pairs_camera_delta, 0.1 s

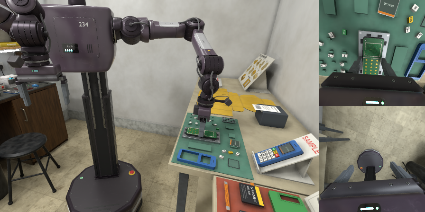R -374 -16 566, -2 92 40, -99 4 -15, 110. L 187 108 749, -3 92 38, -28 36 -89, 57. Base. Camera 1276, 2 -92 -40

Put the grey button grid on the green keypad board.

R: position x=+0 y=+0 z=+0 rotation rx=-0.1 ry=+0.0 rz=-0.1 | L: position x=+0 y=-4 z=-1
